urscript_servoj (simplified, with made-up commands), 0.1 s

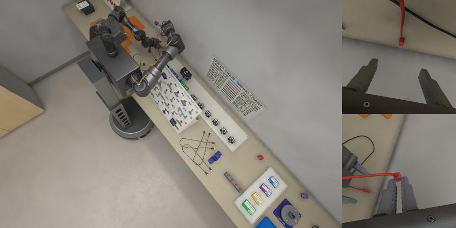R joints 102 -10 -117 70 -28 2 49, 624 201 1024, 34 58 -74, 64 44 63, 10. L joints 67 39 -108 108 0 -61 -79, 602 182 859, 80 -12 -59, 13 99 -2, 72. Torso joints 765. Base. Camera -168 -750 2284, 25 21 -94, 77 -63 6
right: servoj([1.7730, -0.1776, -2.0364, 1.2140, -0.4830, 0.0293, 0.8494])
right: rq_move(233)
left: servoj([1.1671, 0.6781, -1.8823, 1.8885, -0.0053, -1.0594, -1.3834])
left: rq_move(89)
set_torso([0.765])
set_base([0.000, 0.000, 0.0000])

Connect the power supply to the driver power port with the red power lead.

right: rq_move(255)
left: servoj([1.1665, 0.6658, -1.8899, 1.8825, -0.0009, -1.0760, -1.3998])
set_base([0.000, 0.000, -0.0001])
